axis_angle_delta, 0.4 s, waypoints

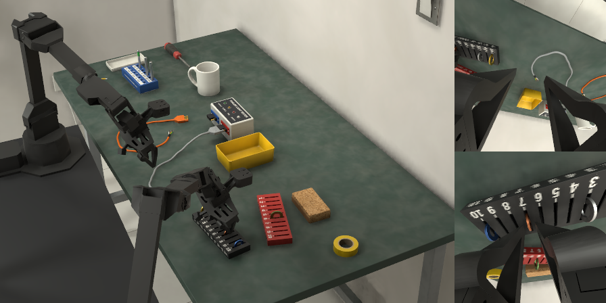R 426 -39 38, 33 5 -94, -16 99 0, 16. L 290 166 163, 35 5 -94, -15 99 0, 40. Camera -90 -1452 1292, 29 78 -56, 93 -37 -4

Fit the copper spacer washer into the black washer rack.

right position: 0.0 0.0 -0.1; rotation: -0.09 -0.68 0.73 0.3; gripper: 0.0
left position: 0.0 0.0 0.0
